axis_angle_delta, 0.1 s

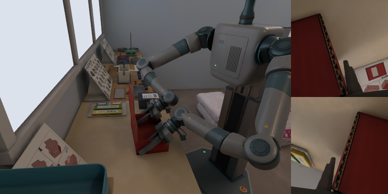R 586 -172 25, 73 -31 -61, 23 95 -20, 22. L 649 66 26, 80 -9 -60, 26 95 20, 22. Base. Camera 916 666 644, -38 -81 -45, -91 42 1

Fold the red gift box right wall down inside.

right position: 0.1 -0.2 0.0; rotation: -0.54 -0.81 -0.22 2.7; gripper: 2.0
left position: 0.0 0.1 -0.4; rotation: 0.18 -0.97 0.14 1.3; gripper: 2.0
base: 0.0 0.0 0.0
